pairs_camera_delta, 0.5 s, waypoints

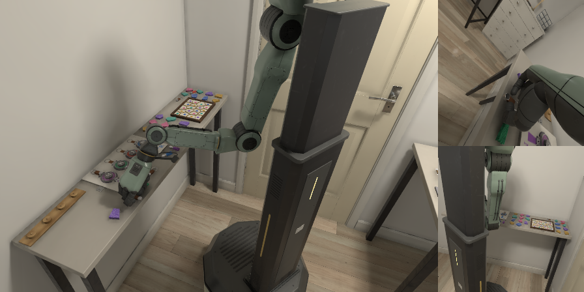R -314 196 1027, -25 71 66, -40 55 -74, 10, tips 23 35 128, 24 77 131, 8 53 89, -13 48 80. Base. Camera 787, 3 -80 -60

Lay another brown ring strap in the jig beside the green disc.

position x=+0 y=+0 z=+0 rotation rx=-0.2 ry=-0.1 rz=+0.0 grip=-9 thumb thumb_x=+0 thumb_y=+5 thumb_z=+1 index index_x=+1 index_y=-10 index_z=+0 middle middle_x=+0 middle_y=+0 middle_z=-1 ring ring_x=+0 ring_y=+0 ring_z=+0
